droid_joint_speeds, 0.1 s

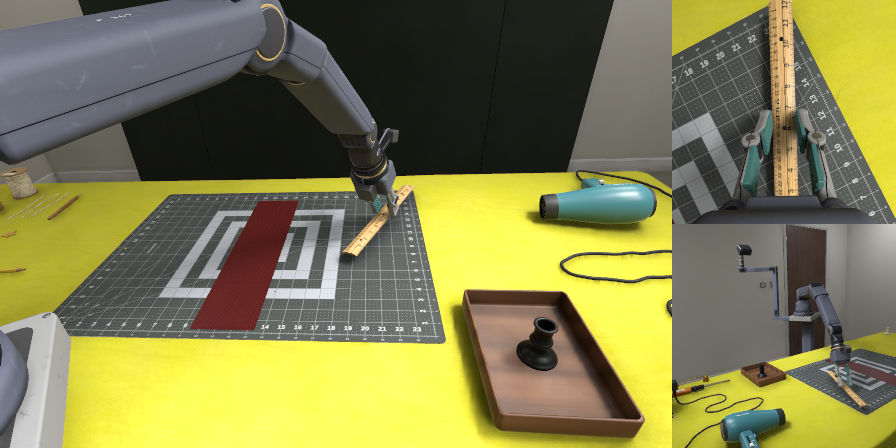R joints -28 78 6 52 -11 20 5, 694 351 803, 43 27 -86, 53 -85 0, 27. Camera 283 -235 1192, 38 77 -51, 88 -48 -6

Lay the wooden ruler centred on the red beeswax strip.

[0.00, -0.09, 0.00, 0.06, 0.00, 0.03, 0.00, 0.75]
